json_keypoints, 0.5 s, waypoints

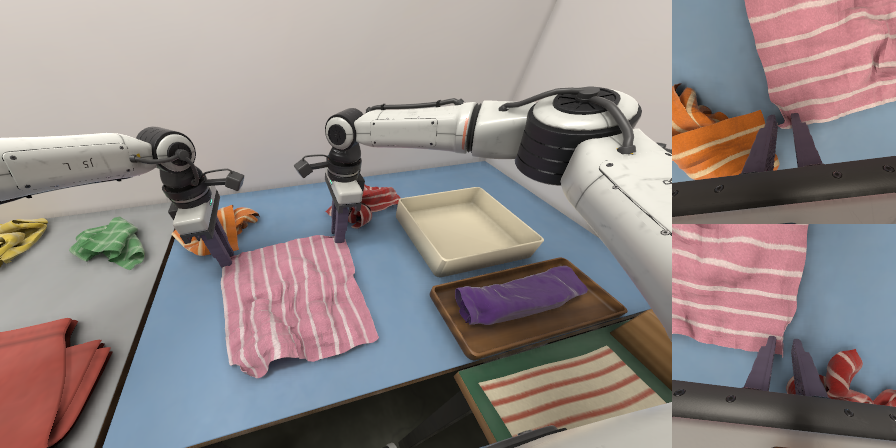R 569 -140 15, 0 6 -100, 100 -2 0, 24. L 561 124 15, 0 -5 -100, -100 2 0, 22. Base. Head -15 42. Camera 151 -22 438, 72 -19 -67, -26 -97 0
{"right": {"points": [568.8, -146.3, 135.0, 547.2, -139.1, 15.2, 591.2, -140.0, 15.3]}, "left": {"points": [560.6, 130.5, 134.9, 539.9, 124.5, 15.0, 581.6, 123.6, 15.1]}, "base": [0.0, 0.0, 0.000], "head": [-0.263, 0.732]}

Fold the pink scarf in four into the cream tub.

{"right": {"points": [573.4, -145.8, 138.0, 551.7, -139.1, 18.2, 595.8, -140.1, 18.2]}, "left": {"points": [561.5, 129.0, 137.9, 540.4, 123.6, 18.1, 582.1, 122.9, 18.0]}, "base": [0.0, -0.1, 0.000], "head": [-0.264, 0.732]}
